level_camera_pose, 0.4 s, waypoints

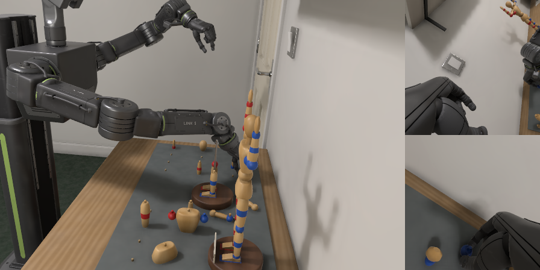R 162 516 974, 2 98 17, 99 1 -13, 5, tips 13 27 104, 13 53 105, 6 37 59, -9 34 53, -18 33 48. L 32 167 1244, 42 91 -5, -63 33 70, 17, tips 13 -19 104, 12 -60 105, 6 -37 62, -8 -33 55, -18 -33 50. Base. Camera 538, 2 38 93, 100 -6 0
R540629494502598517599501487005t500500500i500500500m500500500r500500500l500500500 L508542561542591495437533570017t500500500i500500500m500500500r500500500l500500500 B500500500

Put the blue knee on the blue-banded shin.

R540625493502598517599501487000t501506498i500495499m500500498r500501497l500501498 Lt500499500
